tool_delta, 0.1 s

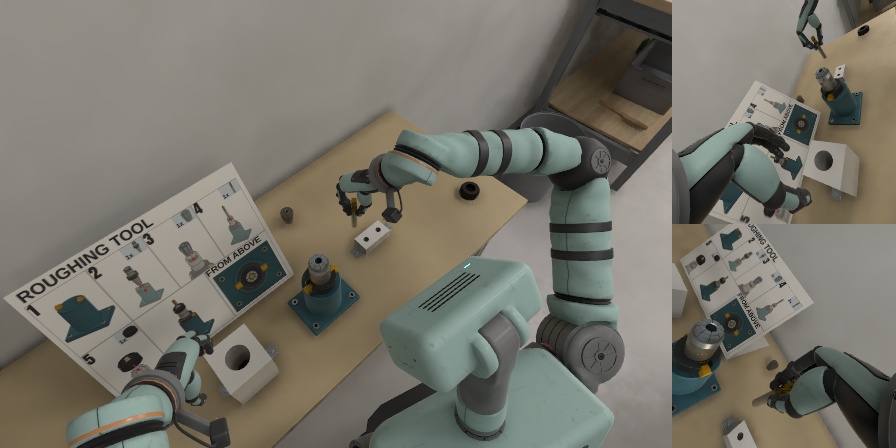R 18 601 431, 0 100 0, -87 1 49, 5, tips 13 29 105, 20 46 106, 6 48 105. L -206 569 127, 0 100 0, 13 0 -99, 52, tips 13 -7 104, 20 -71 105, 6 -71 106. Camera 816, -2 83 55, 100 3 0

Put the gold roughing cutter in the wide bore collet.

R547504476499500507496t501507498i499496499m500496498 L500500500500500500501t500500500i500500500m500500500
